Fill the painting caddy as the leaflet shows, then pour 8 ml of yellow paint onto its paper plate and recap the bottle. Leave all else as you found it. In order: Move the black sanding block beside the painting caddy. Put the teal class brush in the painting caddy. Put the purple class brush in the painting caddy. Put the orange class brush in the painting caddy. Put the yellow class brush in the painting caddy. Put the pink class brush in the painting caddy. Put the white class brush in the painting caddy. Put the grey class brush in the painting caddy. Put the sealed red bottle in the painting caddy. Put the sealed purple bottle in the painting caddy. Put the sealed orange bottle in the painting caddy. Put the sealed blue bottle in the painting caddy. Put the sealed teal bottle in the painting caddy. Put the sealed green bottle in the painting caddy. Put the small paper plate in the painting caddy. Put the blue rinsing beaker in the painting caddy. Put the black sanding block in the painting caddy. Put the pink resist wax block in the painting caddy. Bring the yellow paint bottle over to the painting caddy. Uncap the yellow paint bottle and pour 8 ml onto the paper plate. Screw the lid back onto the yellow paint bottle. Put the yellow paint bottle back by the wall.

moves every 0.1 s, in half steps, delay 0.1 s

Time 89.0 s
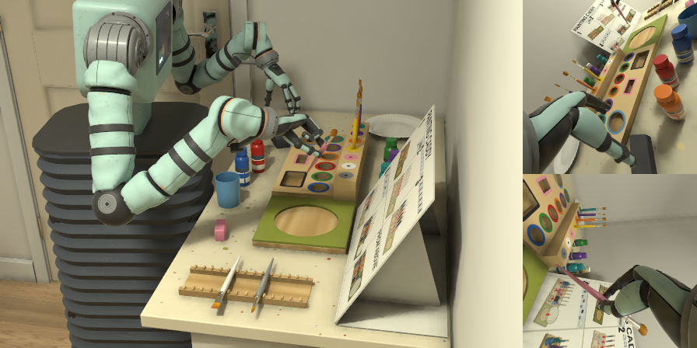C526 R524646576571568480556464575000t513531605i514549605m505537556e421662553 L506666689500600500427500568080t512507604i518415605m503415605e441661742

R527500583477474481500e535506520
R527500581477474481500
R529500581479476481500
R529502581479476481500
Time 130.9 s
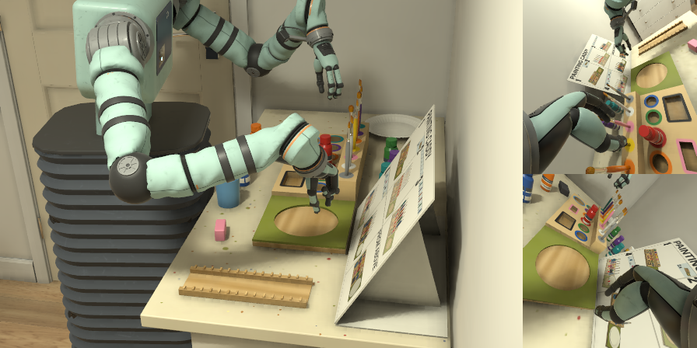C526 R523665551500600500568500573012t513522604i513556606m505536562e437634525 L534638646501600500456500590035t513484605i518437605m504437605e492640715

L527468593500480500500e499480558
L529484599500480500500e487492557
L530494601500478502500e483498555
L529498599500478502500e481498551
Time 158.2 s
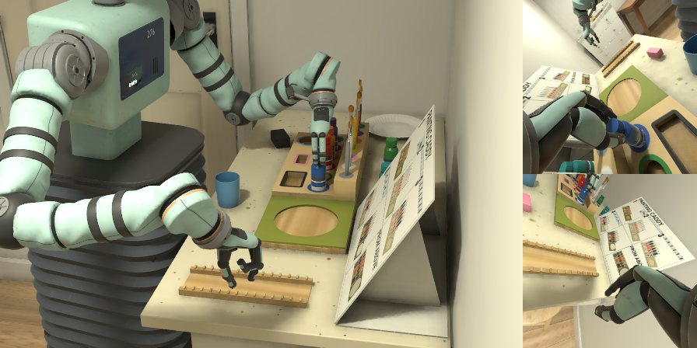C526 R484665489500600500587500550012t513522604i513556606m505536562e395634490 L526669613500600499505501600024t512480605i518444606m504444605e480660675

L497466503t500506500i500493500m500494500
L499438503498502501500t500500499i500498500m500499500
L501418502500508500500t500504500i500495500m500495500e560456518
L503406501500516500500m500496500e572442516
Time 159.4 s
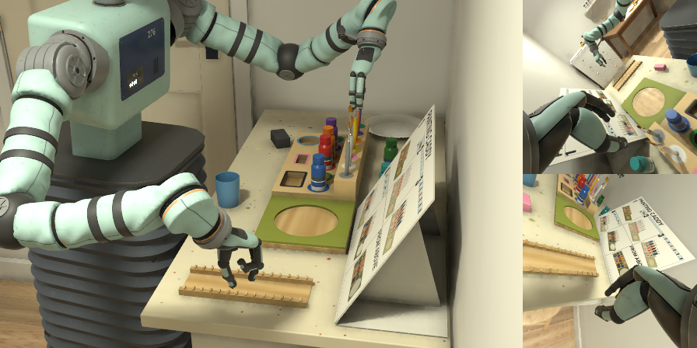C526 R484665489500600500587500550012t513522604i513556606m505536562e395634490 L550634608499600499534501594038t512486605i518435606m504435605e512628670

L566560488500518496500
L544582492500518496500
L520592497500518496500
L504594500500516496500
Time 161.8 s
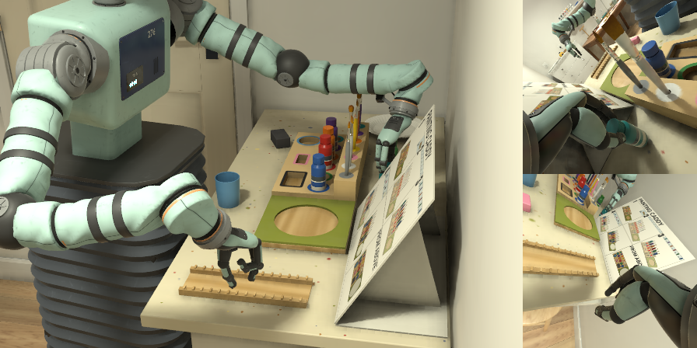C526 R484665489501600500587500550012t513522604i513557606m505536562e395634490 L564672605500600500555499584024t513480605i518445606m504442605e512627650

L499500503m500505500
Lm500506500
L497498503t500494499i500505499m500500499
Lt501489498i500507498m500501498
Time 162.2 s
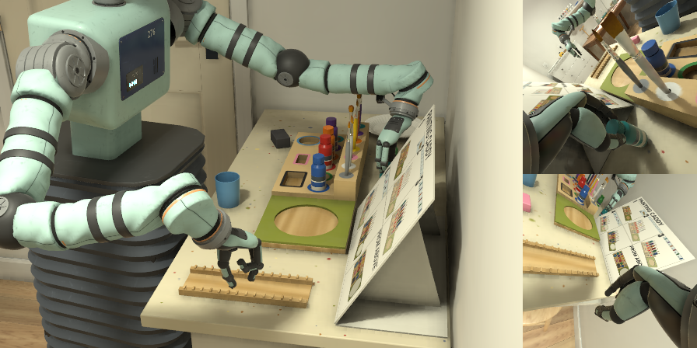C526 R484665489500600500587500550012t513522604i513556606m505536562e395634490 L564672605500600500555500584022t513481604i518446605m504447606e512626650

Lt501488498i500507498
L497492503t501490498
L497464503500498500500
L497432503500494500500m500503499
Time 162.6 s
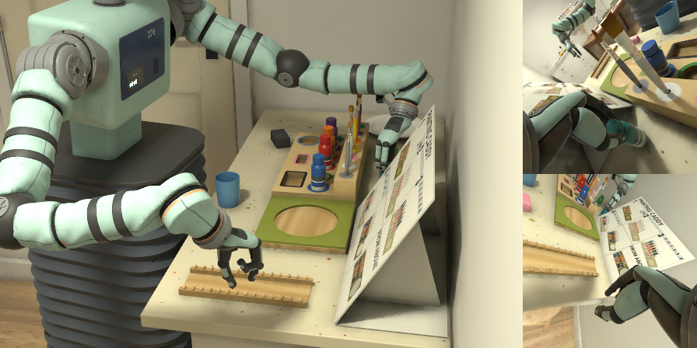C526 R484665489500600500587500550012t513522604i513556606m505536562e395634490 L564672605500600501555499584021t513480604i518447605m503446605e512627650

L497408503500488500500i499507498
L496396501498484501500t501489498i499508498
L498390501498480501500t501488498m500504499
L499388503501480502500i499509498e517466511
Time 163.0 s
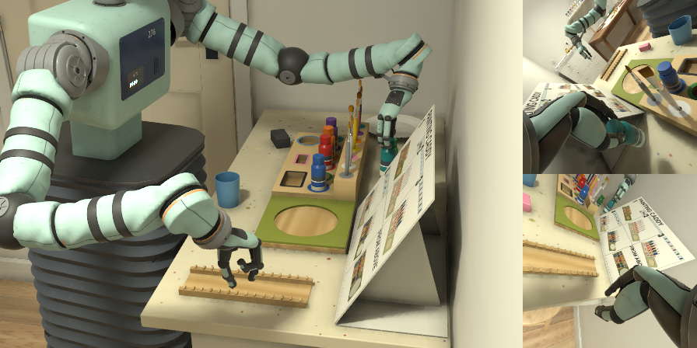C526 R484665489501600500587500550012t513522604i513556606m505536562e395634490 L564654605501600500548499588020t513480604i518447605m503446605e513626654

L498390505501480502500e519460510
L495392510498480501500e518458519
L490398529498480501500
L485410551498480501500
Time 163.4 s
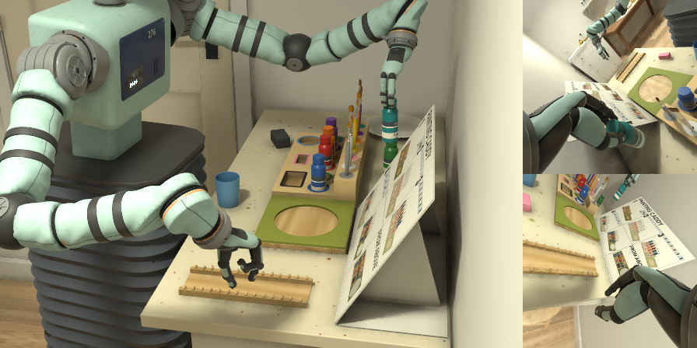C526 R484665489500600500587500550012t513522604i513557606m505536562e395634490 L563630606501600501533499594020t513480605i518447606m503446605e517618658

L477438575499480503500
L472466596501480502500
L471486605501480502500e478514596
L469494606499482503500e470518590
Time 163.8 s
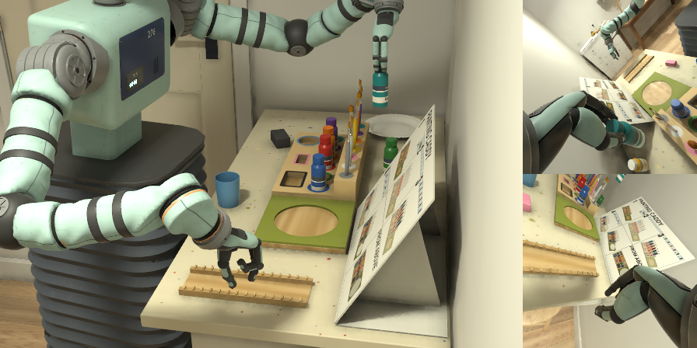C526 R484665489501600500587500550012t513522604i513556606m505536562e395634490 L559616621501600501518499598020t513480605i518447606m503447605e517615676

L469498606499482503500
L469500606501480502500
L469500606501480502500
L470498607500480500500e448506577
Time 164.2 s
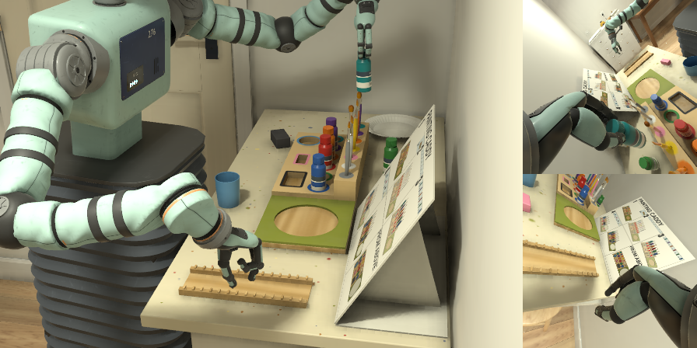C526 R484665489500600500587500550012t513522604i513556606m505536562e395634490 L553616644500600500503500600020t513480605i518447606m503447605e509618697

L470498607500480500500e445506570
L468504604501482502500e442504567
L471518599501482502500e438514557
L474536591501480502500e437530543
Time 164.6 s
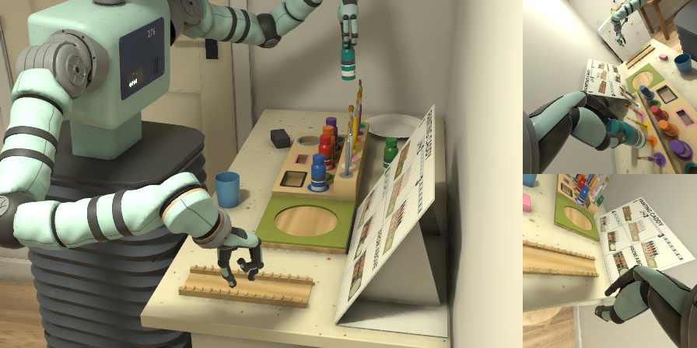C526 R484665489501600500587500550012t513522604i513556606m505536562e395634490 L546616667501600499487501599020t513480605i518447606m503447605e496619714

L480564572503480501500e442554517
L487588545503480501500e450574491
L493602522503480501500e457586471
L496606508503480501500e462588455
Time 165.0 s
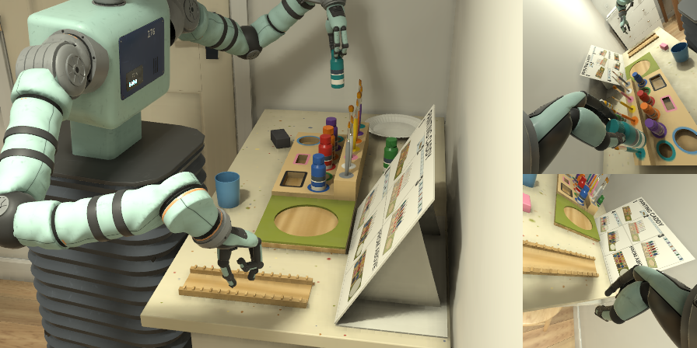C526 R484665489501600500587500550012t513522604i513556606m505536562e395634490 L542630682500600499472501596020t513480605i518447606m503447605e484631718

L497606503502480499500e463586441
L496600501502482499500e465580434
L496586501500486500500e473562440
L498564501500492500500e482542451
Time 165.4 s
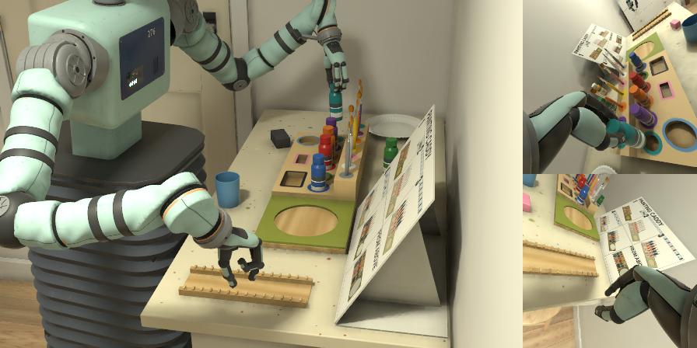C526 R484665489500600500587500550012t513522604i513556606m505536562e395634490 L542653683500600500458500591020t513480605i518447606m503447605e475650706

L498534501t500488497i499509497m501503499
hold
L498498501502500499500
hold
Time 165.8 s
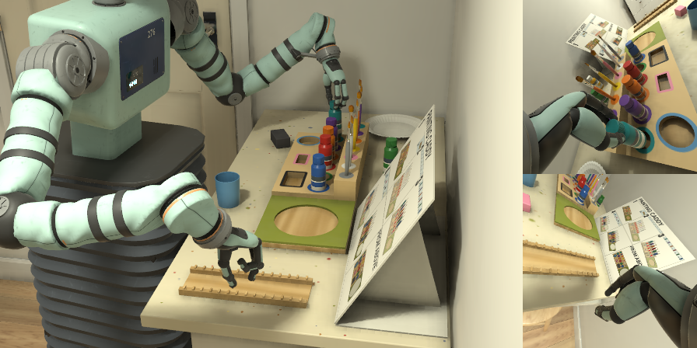C526 R484665489500600500587500550012t513522604i513556606m505536562e395634490 L542662683500600499455501589020t512480605i518448606m504446605e473655700

hold
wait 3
L499496498
hold
hold
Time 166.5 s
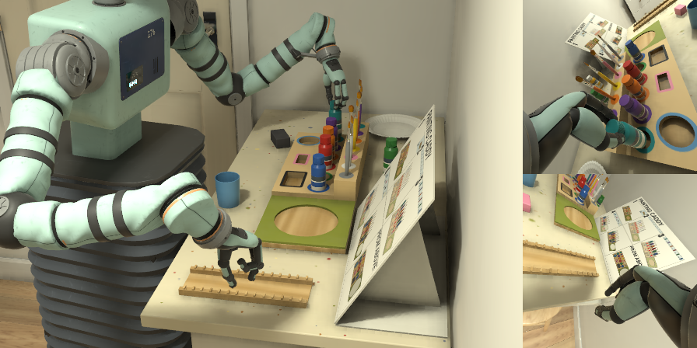C526 R484665489500600500587500550012t513522604i513556606m505536562e395634490 L542662683500600500455500589020t512480605i517448606m504446605e473655699

hold
L496502501501500502500
L496508501500500506500
L498512501
L498514501
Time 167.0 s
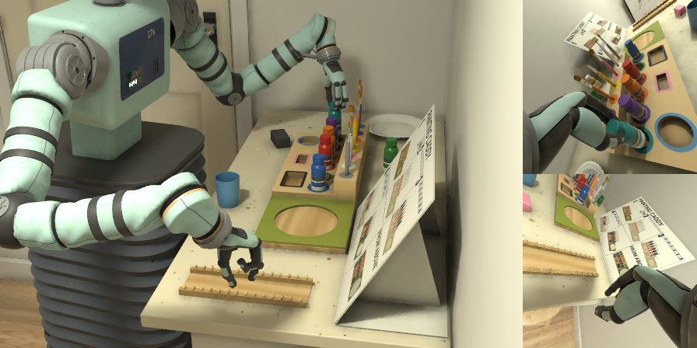C526 R484665489500600500587500550012t513522604i513556606m505536562e395634490 L542664683498600500455499589020t512480605i517448606m504446605e473655700

L498518501
L498520501t502488497
L498512501
hold
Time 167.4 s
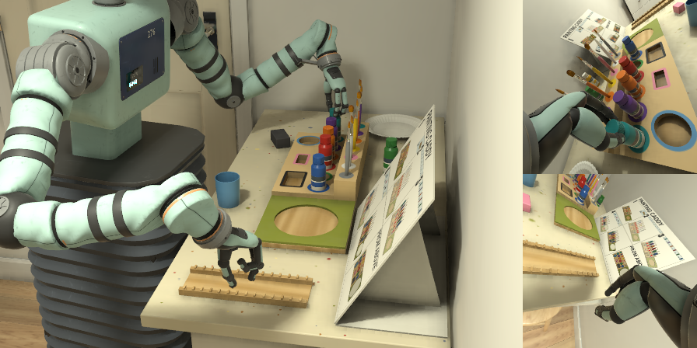C526 R484665489500600500587500550012t513522604i513556606m505536562e395634490 L542668683497600500455499589020t512480605i517448606m504446605e472657697

hold
Lt502491498i500506498m500502499
L498500501t501497500i500502500m500501500
Lt500501500i500499500m500499500
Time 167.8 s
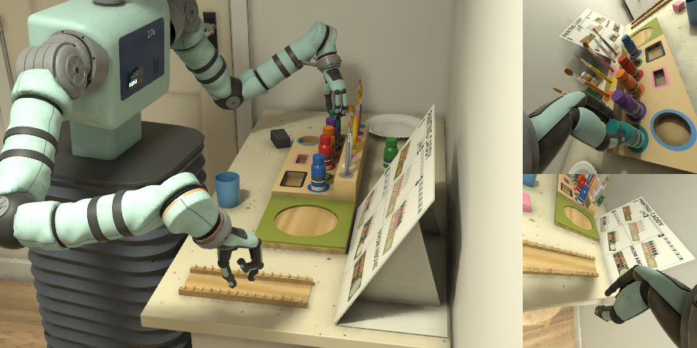C526 R484665489500600500587500550012t513522604i513556606m505536562e395634490 L542669683497600500455499589021t512480605i518447606m504446605e472657697

L498496501i500499500
Lt500502500i500498500m500498500
L498490501t500502500i500498500m500497500
L498466501t500505500i500493500m500494500e509488514
L498438501t500501500i500496500m500497500e517472534
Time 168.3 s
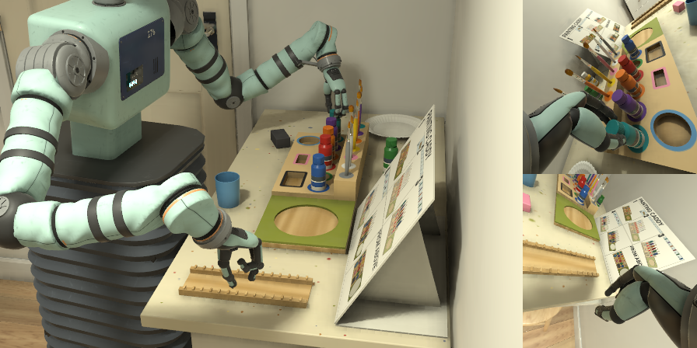C526 R484665489500600500587500550012t513522604i513556606m505536562e395634490 L542668683497600500455499589025t512482605i518445606m504444605e472657698

L500414500499506503500t500505500i500492500m500494500e527450556
L501402497498514505500t501502500i500494499m500495500e538430567
L509400490498516507500e549420556
L519406476498516507500e558420536
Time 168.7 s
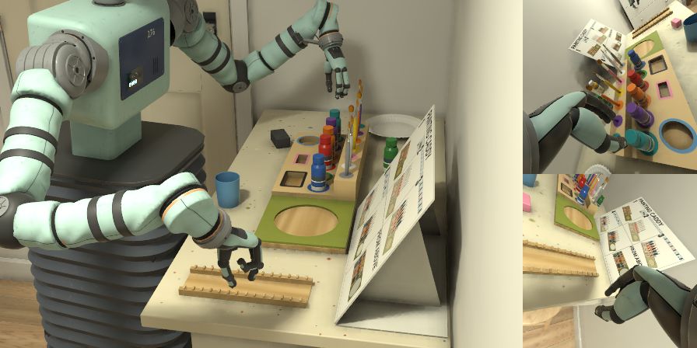C526 R484665489500600500587500550012t513522604i513556606m505536562e395634490 L542651682495600500460498592037t512486605i518437606m504437606e477647709

L534422455496516506500e568432504
L547442438496516506500e574446476
L554464427496516506500e575462450
L558482421498516505500e573474432
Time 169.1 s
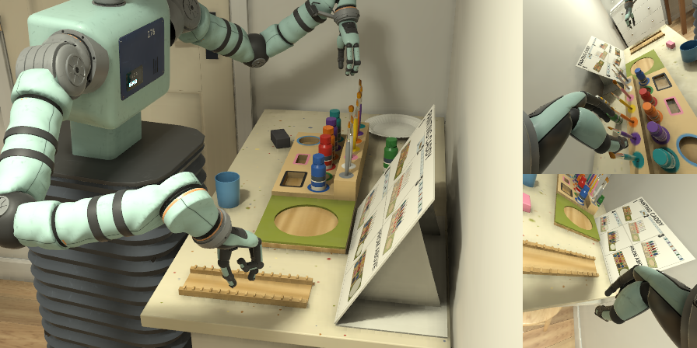C526 R484665489500600500587500550012t513522604i513557606m505536562e395634490 L549635673490599500472497596039t513487605i518435605m504436606e492631711

L559494418497516503500e569478421
L560502420497514503500e563480412
L559514423497514503500e556482404
L554532427497516503500e546486400
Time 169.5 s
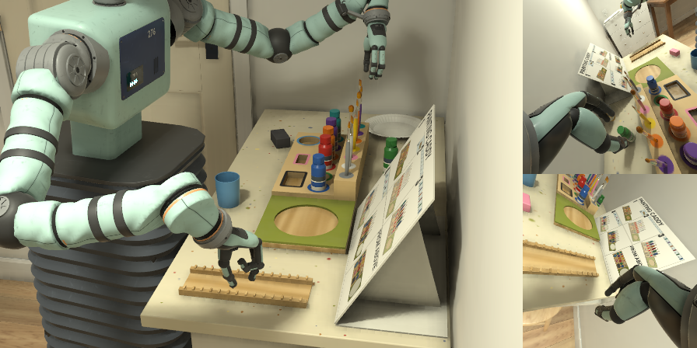C526 R484665489500600500587500550012t513522604i513556606m505536562e395634490 L563633656485599500483498599039t513487605i518435605m504436606e507625694

L541556440497516503500
L530580455499516503500
L515594473499516503500
L502596489499516503500
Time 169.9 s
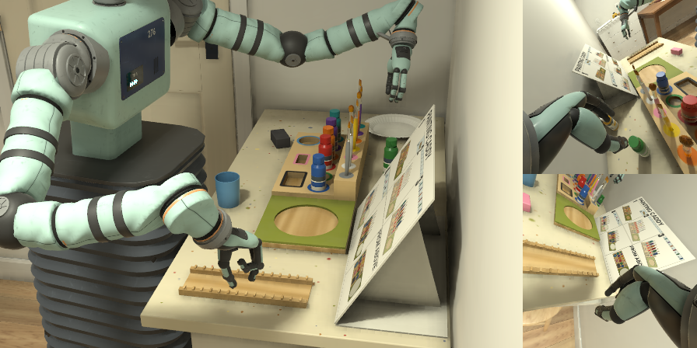C526 R484665489500600500587500550012t513522604i513556606m505536562e395634490 L573645642480598500495499600039t513487605i518435605m504436606e514623676

L497582499499512503500
L497560499501508502500
L498530501
L496506501
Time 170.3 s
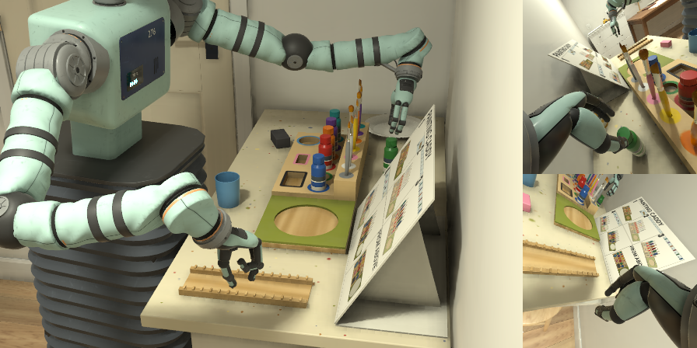C526 R484665489500600500587500550012t513522604i513556606m505536562e395634490 L573664641477597501505500600039t513487605i518435605m504436606e515622669

hold
L496496500499500498500
hold
hold
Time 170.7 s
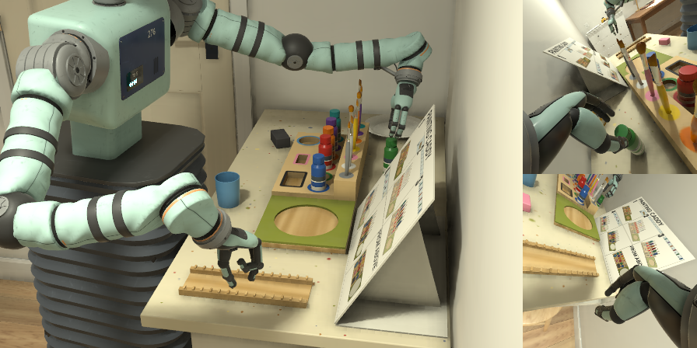C526 R484665489500600500587500550012t513522604i513556606m505536562e395634490 L573665641478597501505500600039t513487605i518435605m504436606e515622669

hold
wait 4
L494510502
L494522500
L494526500
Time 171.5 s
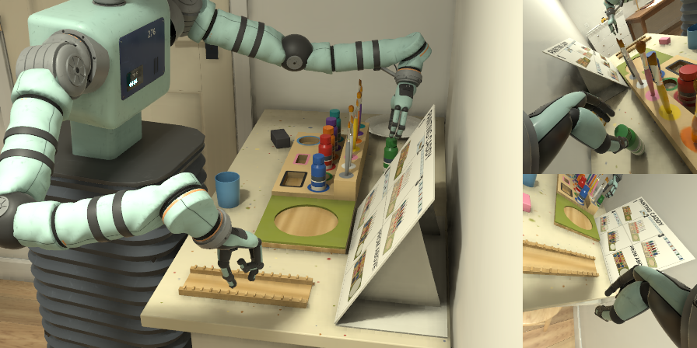C526 R484665489500600500587500550012t513522604i513556606m505536562e395634490 L573666641478597501505500600039t513487605i518435605m504436606e515623669

L494524502t500495500i500502500m500503500
L496514501t500493500i500505500m500506500
L496504501
Lt500494500i500504500m500506500
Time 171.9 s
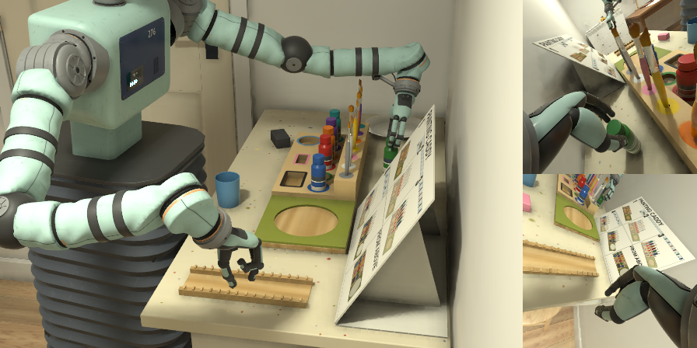C526 R484665489500600500587500550012t513522604i513556606m505536562e395634490 L573671641478597501505500600033t513483605i518437605m504438606e515623668

L496498501t500495500i500504500m500506500
L496500501t500495500i500504500m500506500
Lt499500499i500504500m500501499
Li500504500m500500499
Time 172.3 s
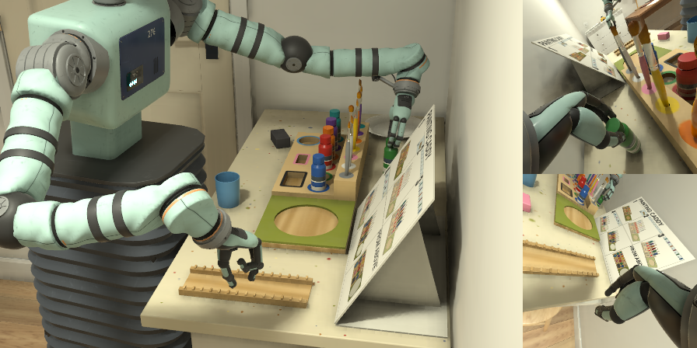C526 R484665489500600500587500550012t513522604i513556606m505536562e395634490 L573672641478597501505500600023t513479605i518442605m504444606e515623668

Li500505500
Lt500498500i499500500m500501500
Lt501493499i500502499m500502499
L496492501t501490498i500503499m500503499
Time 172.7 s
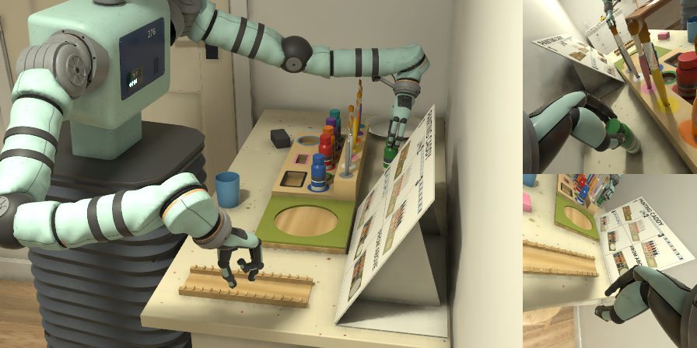C526 R484665489500600500587500550012t513522604i513556606m505536562e395634490 L573672641478597501505500600023t513480604i518445606m504444605e515623668

L496466501500498500500i500504499
L496432501500492500500
L497408503500484500500i500505498m500504499
L496394501498478501500t500491498i500506498
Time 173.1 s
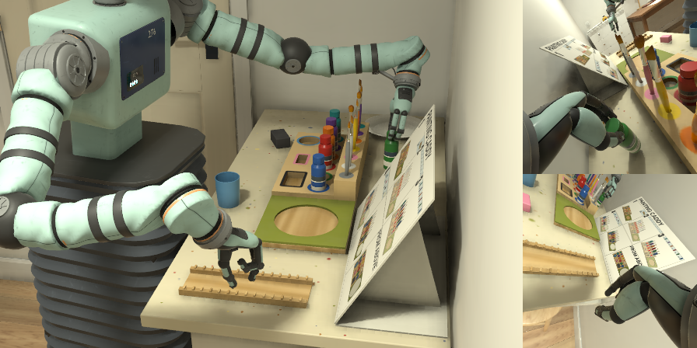C526 R484665489500600500587500550012t513522604i513556606m505536562e395634490 L573665641478598501502500600021t513478604i518444605m504444605e514625670

L496390501498476501500t500490498
L496388501499474503500i499506499
L496388501499474503500
L491390499498474501500e508470522
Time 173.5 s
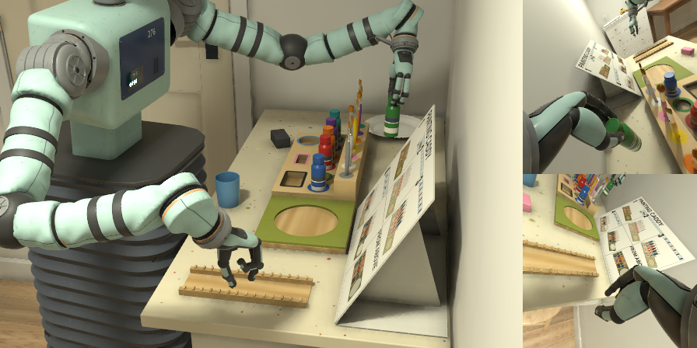C526 R484665489500600500587500550012t513522604i513556606m505536562e395634490 L573642641478598497484500599021t513478604i518445605m503444605e514623676

L472398493498474501500e502482527
L450410487500474500500e493492539
L424438479500474500500e481510546
L406466471499476503500e471526547
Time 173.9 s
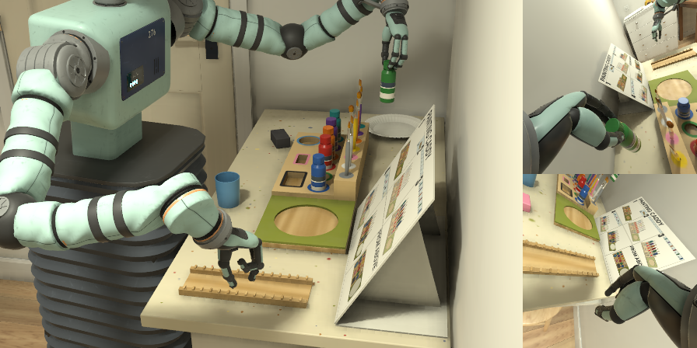C526 R484665489500600500587500550012t513522604i513556606m505536562e395634489 L567620639480598493465500594021t513478604i517445605m503444605e514619684

L398486468497476503500e469530544
L396500468497476503500e468530540
L401516469499476503500e465534532
L408536470499474503500e463542522
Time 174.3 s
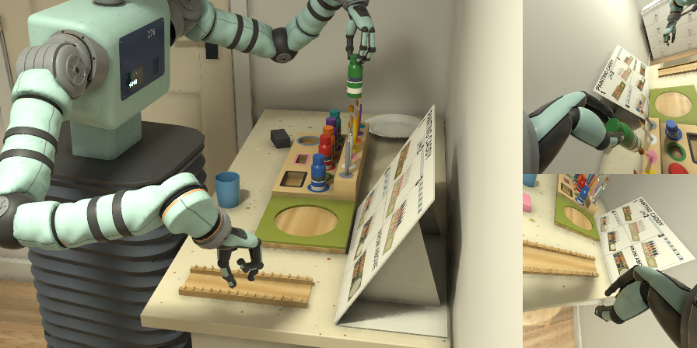C526 R484665489500600500587500550012t513522604i513556606m505536562e395634490 L546616632482598489447500585021t513478604i517445605m503444605e507625694

L430562477499474503500e455560511
L455586487499476503500e444578498
L477600496498476501500e431588487
L491604499500476500500e423590478
